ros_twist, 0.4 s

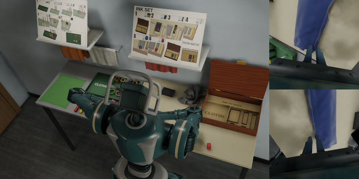R 309 75 22, 45 0 -89, 89 -1 45, 14. L 330 223 20, 45 -1 -89, -89 0 -45, 14. Base. Camera -568 -419 1512, 56 36 -75, 39 -91 -15

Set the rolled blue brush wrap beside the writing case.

right_twist: {linear: {x: -0.029, y: 0.001, z: 0.006}, angular: {x: -0.01, y: 0.39, z: 0.01}}
right_gripper: {position: 0.018}
left_twist: {linear: {x: -0.040, y: 0.001, z: 0.005}, angular: {x: -0.01, y: 0.39, z: 0.00}}
left_gripper: {position: 0.017}
cmd_vel: {linear: {x: 0.000, y: 0.000}, angular: {z: 0.000}}
